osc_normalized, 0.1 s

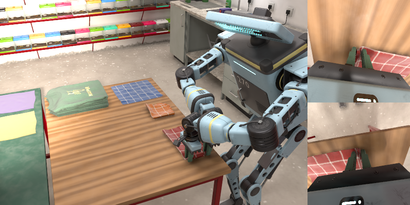R 389 104 794, 2 -7 -100, -6 100 -7, 17. L 491 112 793, 1 -7 -100, 6 -100 7, 18. Base. Camera 991 1022 1693, -30 -81 -50, -94 35 -2

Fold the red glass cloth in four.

[-0.001, -0.002, -0.005, -0.002, 0.011, 0.000, 0.70, 0.002, -0.004, 0.000, -0.011, 0.000, 0.000, 0.69, 0.000, 0.000, 0.000]
